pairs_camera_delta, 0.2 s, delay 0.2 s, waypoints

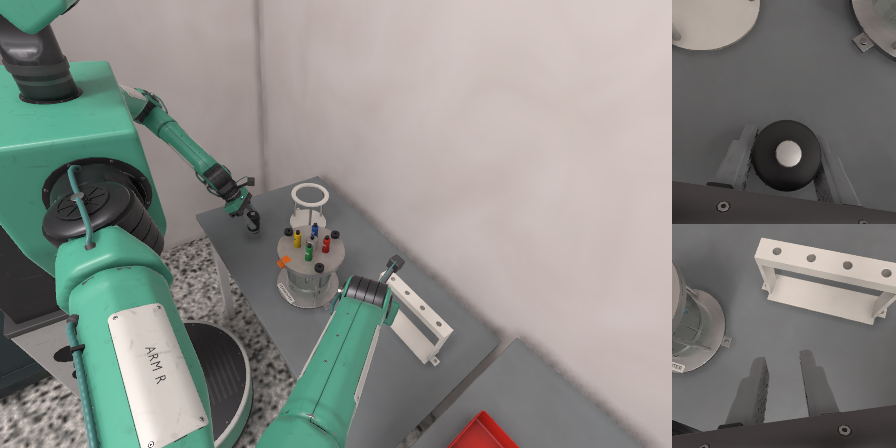R 86 187 738, 17 28 94, 88 39 -27, 28. L -302 -10 1183, 46 70 54, -14 66 -74, 45. Base. Camera 895, 12 -73 -67

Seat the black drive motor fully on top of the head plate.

R: position x=+1 y=+0 z=-1 rotation rx=+0.0 ry=+0.2 rz=+0.1 grip=+1 | L: position x=+32 y=-46 z=-71 rotation rx=-0.4 ry=+0.4 rz=-0.2 grip=-12 | base forward=+0 left=+0 turn_left=+0.0
